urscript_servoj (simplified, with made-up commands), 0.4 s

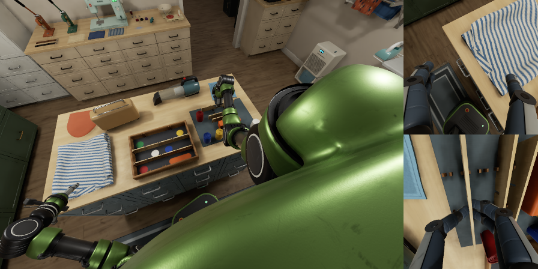R joints 32 29 68 14 -66 162, 604 -518 62, -10 10 -99, -96 25 12, 0, tips 0 -9 144, 12 7 146, -12 7 146. L joints 38 -6 124 40 -88 89, 467 433 157, 40 32 -86, 63 -77 1, 126, tips 0 75 145, 12 -74 147, -12 -74 147. Torso joints 730. Base. Head -34 60. Camera 91 -40 845, 41 -28 -87, -56 -83 0
right: servoj([0.5646, 0.5101, 1.1830, 0.2427, -1.1566, 2.8242])
right: rq_move(255)
right: set_thumb([0.000, -0.009, 0.144])
right: set_index([0.012, 0.007, 0.146])
right: set_middle([-0.012, 0.007, 0.146])
left: servoj([0.6708, -0.1036, 2.1662, 0.7001, -1.5282, 1.5585])
left: rq_move(0)
left: set_thumb([0.000, 0.075, 0.145])
left: set_index([0.012, -0.074, 0.147])
left: set_middle([-0.012, -0.074, 0.147])
set_torso([0.730])
set_base([0.000, 0.000, 0.0000])
set_head([-0.5945, 1.0513])

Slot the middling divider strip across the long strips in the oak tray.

right: servoj([0.5173, 0.4885, 1.4697, 0.2528, -1.4260, 2.8386])
right: set_thumb([0.000, 0.016, 0.130])
right: set_index([0.012, -0.013, 0.135])
right: set_middle([-0.012, -0.013, 0.135])
left: servoj([0.6720, -0.1033, 2.1655, 0.7010, -1.5287, 1.5577])
set_base([0.000, 0.000, 0.0001])
set_head([-0.5934, 1.0511])
